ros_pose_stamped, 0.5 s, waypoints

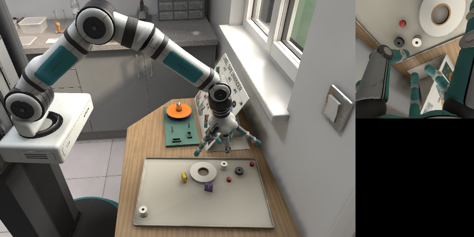R 708 65 125, 17 2 -98, -12 99 0, 45, tips 0 -30 147, 113 -36 129, 17 24 146, -18 25 147, -113 -37 129. Base. Camera 590 -693 820, -6 79 -60, 100 6 -2
pose: {position: {x: 0.7078, y: 0.0647, z: 0.1255}, orientation: {x: -0.060, y: 0.994, z: 0.006, w: 0.087}}
gripper: {position: 0.0446}
thumb: {thumb_x: 0.0000, thumb_y: -0.0303, thumb_z: 0.1468}
index: {index_x: 0.1127, index_y: -0.0362, index_z: 0.1291}
middle: {middle_x: 0.0174, middle_y: 0.0245, middle_z: 0.1463}
ring: {ring_x: -0.0179, ring_y: 0.0248, ring_z: 0.1468}
little: {little_x: -0.1129, little_y: -0.0366, little_z: 0.1292}
base: {forward: 0.0000, left: 0.0000, turn_left: 0.000}

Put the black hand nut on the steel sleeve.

pose: {position: {x: 0.7668, y: 0.0356, z: 0.0831}, orientation: {x: -0.094, y: 0.996, z: 0.000, w: 0.002}}
gripper: {position: 0.0443}
index: {index_x: 0.1130, index_y: -0.0362, index_z: 0.1289}
middle: {middle_x: 0.0174, middle_y: 0.0241, middle_z: 0.1459}
ring: {ring_x: -0.0175, ring_y: 0.0244, ring_z: 0.1461}
little: {little_x: -0.1121, little_y: -0.0367, little_z: 0.1291}
base: {forward: -0.0001, left: 0.0002, turn_left: 0.000}
